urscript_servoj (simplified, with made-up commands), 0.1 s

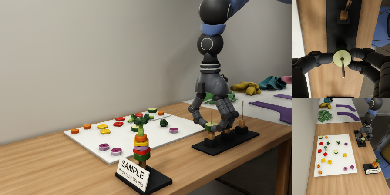R joints 115 36 -115 133 -69 10 25, 547 -135 66, -3 1 -100, -94 35 3, 31, tips 0 -28 158, 15 26 160, -15 25 160. Torso joints 627. Camera 291 642 349, 52 -82 -21, -85 -53 -4
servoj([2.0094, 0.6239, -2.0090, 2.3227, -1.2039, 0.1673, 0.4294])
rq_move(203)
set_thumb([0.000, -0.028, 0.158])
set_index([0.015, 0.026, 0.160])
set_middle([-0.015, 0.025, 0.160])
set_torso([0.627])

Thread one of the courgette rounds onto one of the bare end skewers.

servoj([1.9992, 0.6221, -2.0111, 2.3235, -1.2011, 0.1519, 0.4317])
rq_move(227)
set_thumb([0.000, -0.024, 0.156])
set_index([0.015, 0.022, 0.158])
set_middle([-0.015, 0.021, 0.158])
